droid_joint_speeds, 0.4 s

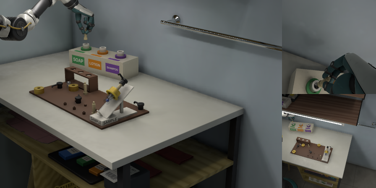R joints 65 10 53 -18 -84 37, 684 -402 974, 1 0 -100, 68 -74 1, 0, tips 15 40 124, 25 58 126, 6 51 124, -10 43 56, -22 42 51. Torso joints 298. Base. Camera -1285 -1287 1469, 89 28 -35, 30 -95 0

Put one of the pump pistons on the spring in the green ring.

[-0.26, 0.01, 0.31, 0.01, 0.13, 0.09, 1.00, 0.000, 0.000, 0.000, 0.000, 0.000, 0.000, 0.000, 0.000, 0.000, 0.000, 0.000, 0.000, 0.000, 0.000, 0.000, 0.000, 0.000, 0.000, 0.000]
